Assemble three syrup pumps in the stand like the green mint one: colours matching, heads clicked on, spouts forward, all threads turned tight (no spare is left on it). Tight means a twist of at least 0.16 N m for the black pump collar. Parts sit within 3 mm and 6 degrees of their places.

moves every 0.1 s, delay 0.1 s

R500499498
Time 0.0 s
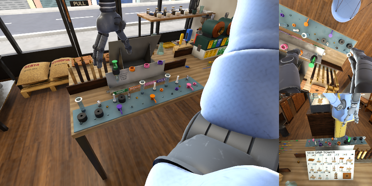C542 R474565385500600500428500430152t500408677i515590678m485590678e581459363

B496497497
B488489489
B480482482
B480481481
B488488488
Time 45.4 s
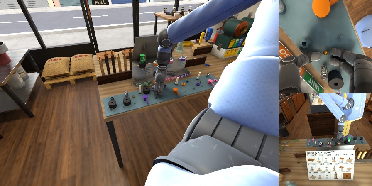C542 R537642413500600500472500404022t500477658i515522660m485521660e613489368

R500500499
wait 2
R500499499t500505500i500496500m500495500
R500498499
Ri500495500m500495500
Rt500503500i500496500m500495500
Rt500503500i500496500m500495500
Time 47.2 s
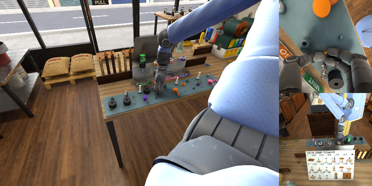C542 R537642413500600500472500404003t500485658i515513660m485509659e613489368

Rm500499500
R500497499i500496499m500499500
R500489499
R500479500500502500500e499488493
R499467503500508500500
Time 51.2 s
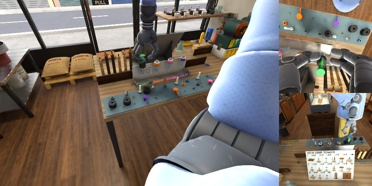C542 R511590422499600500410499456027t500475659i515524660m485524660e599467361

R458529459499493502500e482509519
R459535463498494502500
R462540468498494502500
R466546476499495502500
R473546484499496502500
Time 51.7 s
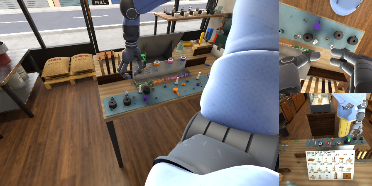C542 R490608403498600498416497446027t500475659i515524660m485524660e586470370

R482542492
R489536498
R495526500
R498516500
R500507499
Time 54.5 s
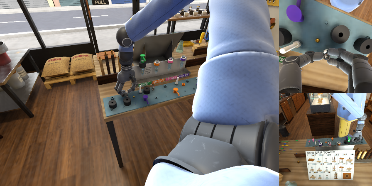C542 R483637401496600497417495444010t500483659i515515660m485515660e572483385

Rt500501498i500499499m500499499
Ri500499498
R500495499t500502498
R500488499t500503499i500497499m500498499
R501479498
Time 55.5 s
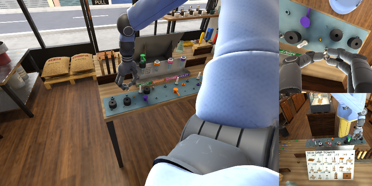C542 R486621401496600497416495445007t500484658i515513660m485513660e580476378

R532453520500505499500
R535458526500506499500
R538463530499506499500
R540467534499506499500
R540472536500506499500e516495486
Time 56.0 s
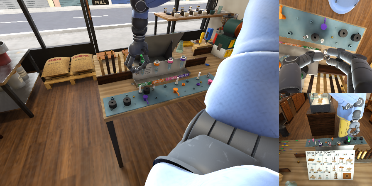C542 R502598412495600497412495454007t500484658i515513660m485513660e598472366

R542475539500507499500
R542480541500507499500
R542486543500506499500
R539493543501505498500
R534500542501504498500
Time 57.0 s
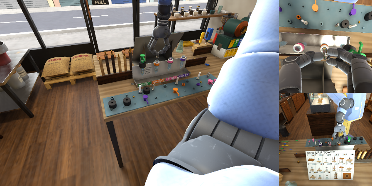C542 R535593449495600497406494467007t500484658i515513660m485513660e603475364

hold
hold
hold
R499499499
hold
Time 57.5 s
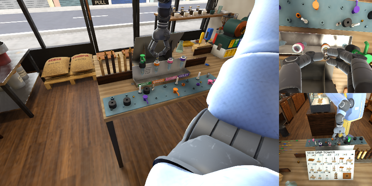C542 R535595450496600497406495467007t500484658i515513660m485513660e603476365

hold
hold
R500501498
R499505499501500499500
R499506499
R499505499
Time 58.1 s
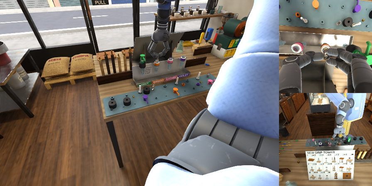C542 R535597450497600498406496467007t500484658i515513660m485513660e602476366

R500504498
R500504498
R500507498
R500510498
R500507498
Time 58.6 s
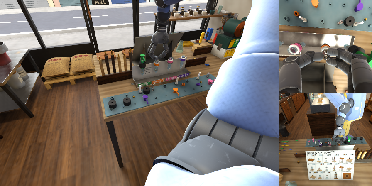C542 R535601450497600498406496467007t500484658i515513660m485513660e603478367

hold
hold
hold
R500498499
R500499499t500501500i500499500m500499500
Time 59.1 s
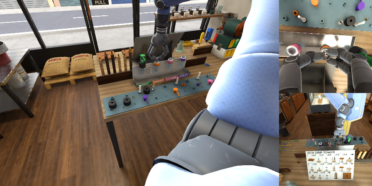C542 R535602450497600498406496467007t500484658i515513660m485513660e603479368

Rt500500499i500499500m500499500
R500499498t500498500i500502500m500502500
Rt500497500i500503500m500503500
Rt500496500i500504500m500504500
R500498499t500493500i500509500m500509500
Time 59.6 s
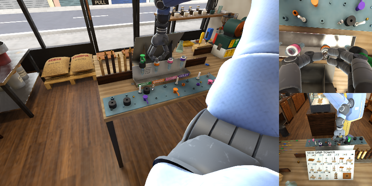C542 R535603450497600498406496467012t500481658i515516660m485515660e603479368

hold
hold
hold
hold
hold
R500489498t500503500i500499500m500499500
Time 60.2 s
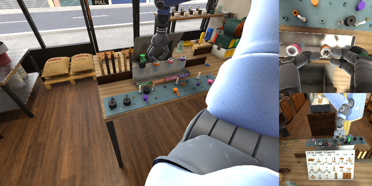C542 R535603450497600498406496467027t500474658i515524660m485524660e603479368

R500480498t500505499i500497499m500497499
R499473493500501500500t500501500i500499500m500499500
R498472487500502500500t500502499i500498499m500498499e498487490
R493473476500507499500t500499500i500499500m500499500e504489488
R486477464500513499500t500501499i500498499m500498499e509494488
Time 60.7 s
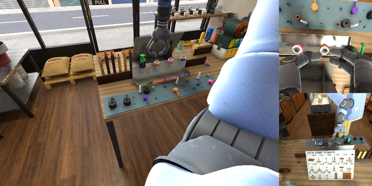C542 R534592447497600499405496470021t500478658i515522660m485522660e603474364

R478486454499519500500t500499501i500500501m500500501e513502492
R473496450499524500500
R469506450499527499500
R467514451499528499500
R466521453499529499500
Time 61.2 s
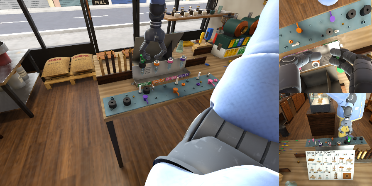C542 R521589424498600500400498509022t500477658i515522661m485522660e609474360

R467525456499530500500
R468530459499529500500
R469535463499528500500
R471542468499527500500
R474546474499525501500
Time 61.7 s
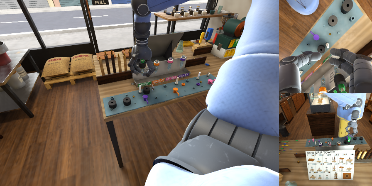C542 R504605404500600501418500557022t500477659i515522661m485522660e602479368

R479547482499520501500
R484545489499515501500
R489539496500509501500
R494531501
R498522502
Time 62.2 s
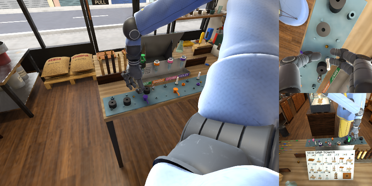C542 R496628397501600500437501578022t500477659i515522661m485522660e589486380

R500514500
R500506499
hold
hold
hold
hold
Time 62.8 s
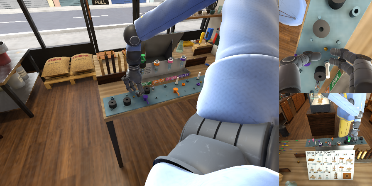C542 R496634398500600500437500578022t500477659i515522661m485522660e587490383

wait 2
R500505499
R500511499
R501514499
R501513499
R500512498
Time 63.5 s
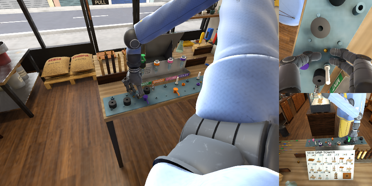C542 R496639398500600500437500578022t500477659i515522661m485522660e586491385

R499509498
R500505498
hold
hold
R501499499t500505500i500495500m500495500
R500498499
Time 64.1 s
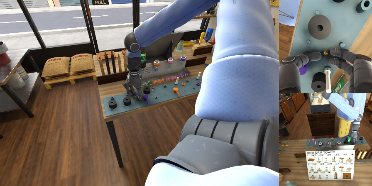C542 R496642398500600500437500578022t500477658i515521660m485521660e585493386

Ri500495500m500495500
R500498498t500503500i500495500m500495500
Rt500503500i500495500m500495500
Rt500503500i500495500m500495500
Rt500504500i500495500m500495500
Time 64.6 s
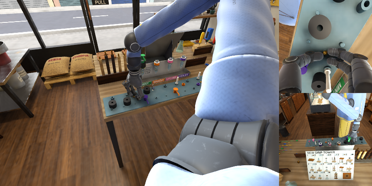C542 R496642398500600500437500578008t500483659i515514660m485514660e585493386

Rt500499500i500500499m500495500
Rt500500499i500499499m500500499
Rt500502498i500497498m500500499
Rt500503498m500500499
Rt500503499i500496499
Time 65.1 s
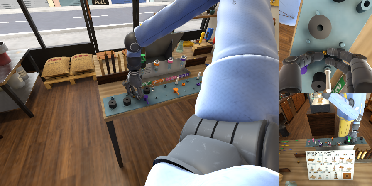C542 R496642398500600500437500578005t500484658i515513660m485510659e585493386

hold
hold
R502489496t500503499i500496498m500499500
R504478494
R511466492500497500500
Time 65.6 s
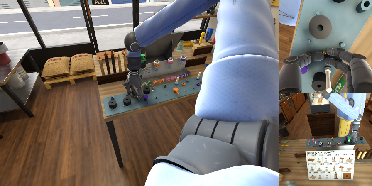C542 R496641397500600500437500578003t500485658i515512661m485509659e586493385

R518460492500494500500
R525461496500491500500
R529465503500490499500
R531468508500489499500e540509482
R533470513500488499500
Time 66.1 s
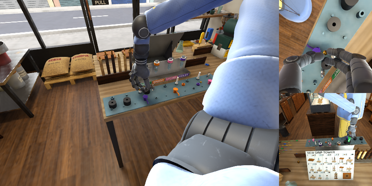C542 R506623396499600500428499570003t500485658i515512661m485509659e603489375

R535473516500487499500
R537474519500485499500
R539476522500484499500e518480472
R541478526501483498500e507463468
R545477530501481498500e508469470
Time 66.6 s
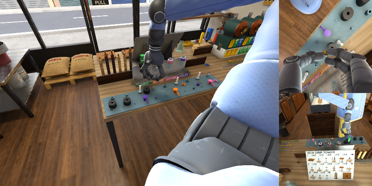C542 R524610405498600499414499550003t500485658i515512661m485509659e621491363

R547479533501479499500e512485476
R550481537501479499500e510489481
R550483539501479499500e505488485
R547485539500479499500
R546487540501479499500
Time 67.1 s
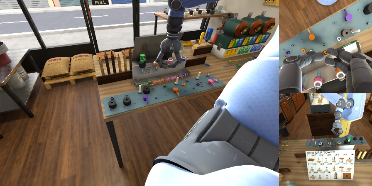C542 R549600423499600500401499516003t500485658i515512661m485509659e625480350

R546489543501480499500
R545491544501482499500
R543494546501483499500e483495513
R540497547502484499500e480498518
R535502547502488499500
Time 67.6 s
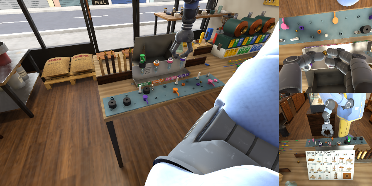C542 R573595446499600499402499481003t500485658i515512661m485509659e621475350

R529506545501491499500
R518511540501495499500
R508513532
R501512518
R499510507
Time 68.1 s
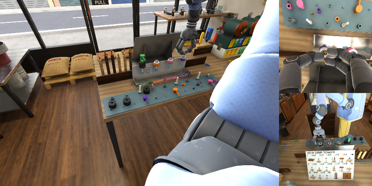C542 R586599467499600499406499467003t500485658i515512661m485509659e611479362

R499505500
hold
hold
hold
hold
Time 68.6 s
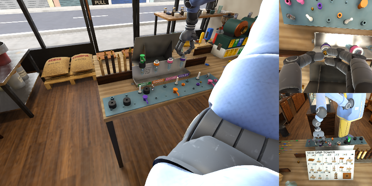C542 R586602469500600500406500467003t500485658i515512661m485509659e610481364

hold
hold
R499499499
R498499500i500495497
hold
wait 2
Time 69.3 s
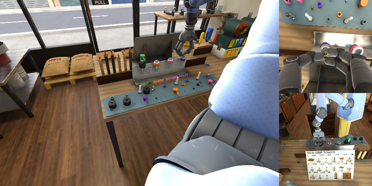C542 R585603470500600500405500467003t500485658i515512660m485509659e610481364

R500499498t500501500i500498499
Rt500500499i500499500
Rt500498500i500501500m500502500
R500496498t500497500i500503500m500503500
R502491498t500496500i500504500m500505500
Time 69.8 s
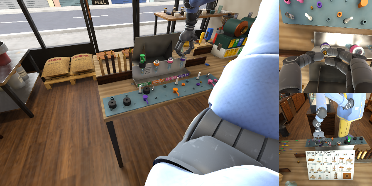C542 R585603470500600500405500467004t500484658i515513661m485509659e610481364

R505486497t500493500i500508500m500510501
R517486493t500493500i500509500m500512501
R530490490i500507499
R545498486500500501500
R555505484m500502500
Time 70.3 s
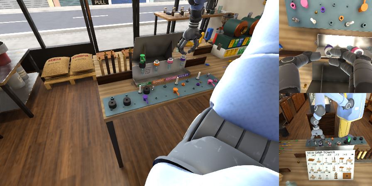C542 R592599468500600500405500467024t500476659i515522660m485522660e613479360

R560512482499500501500m500501500e522509488
R558516482499500501500m500501500e519511491
R557522483499500501500e520515493
R554527484
R547532485500500500500
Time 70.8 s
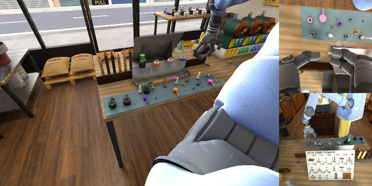C542 R621606460496600499406496467027t500475659i515524660m485524660e626483352

R538536488500500500500
R526536491
R515531495
R506523497
R502514498
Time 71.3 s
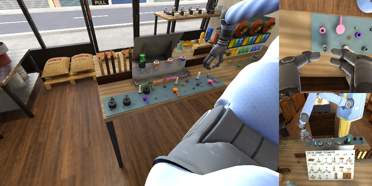C542 R639624455495600498406495467027t500475659i515524660m485524660e633492351

R500506498
hold
hold
hold
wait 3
R499507499
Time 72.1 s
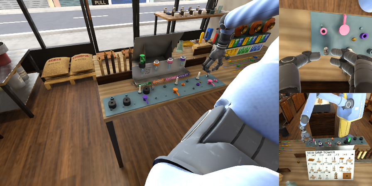C542 R639629454496600499406496467027t500475659i515524660m485524660e634495352

R498516500
R498519500
R500514500
R500507499
hold
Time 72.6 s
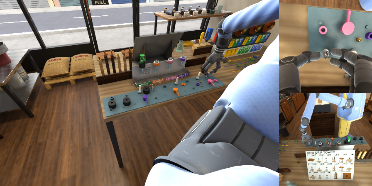C542 R639636455496600498406496467027t500475659i515524660m485524660e635499354

hold
Rt500504500i500496500m500496500
Rt500505500i500495500m500495500
Rt500505500m500495500
Rt500503500i500495500m500495500
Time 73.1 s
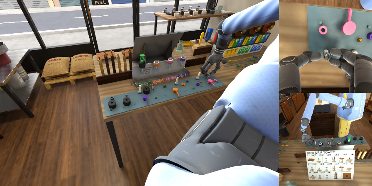C542 R639637455496600499406496467021t500478659i515521660m485521660e635499354

Rt500503500i500495500m500495500
Rt500503500i500495500m500495500
Rt500503500i500495500m500495500
Rt500499500i500501500m500495500
Ri500501500m500495500
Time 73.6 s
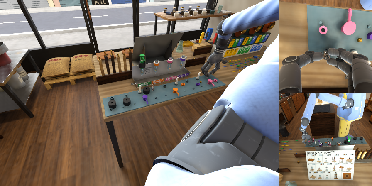C542 R639637455496600499406496467010t500482659i515515660m485514660e635499354

Rt500500499i500499499m500500499
Rt500503499i500497499m500499499
Rm500500499
R500496498
R500490498m500499499
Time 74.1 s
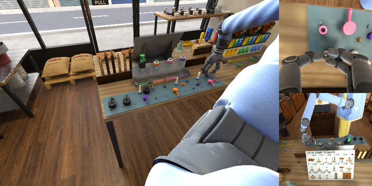C542 R639637455496600498406496467009t500482659i515515660m485511660e635499354

R500483499
R498474499t500502499i500497499
R495466500m500499500
R488456502
R479450503
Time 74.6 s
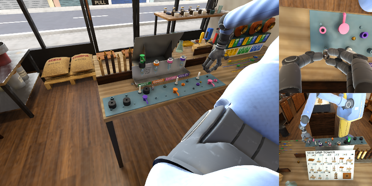C542 R638627455496600499406496467008t500482659i515515660m485511659e634494351

R468449506499500501500
R459452508
R453457511t500503499i500496499
R449463511m500498500
R446468512i500496498e471488517
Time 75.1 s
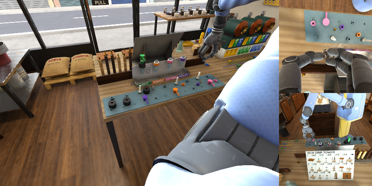C542 R621603460496600498406495468008t500483659i515515660m485511660e625482352

R445473512m500498499
R448479511
R453486510
R463496508
R473503506
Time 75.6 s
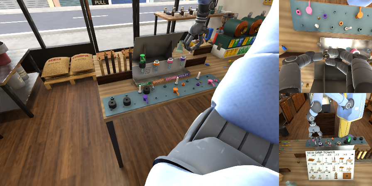C542 R594591466496600498406496467007t500483659i515514660m485510660e613476358

R485508502500500501500
R495509499
R500506498
hold
hold
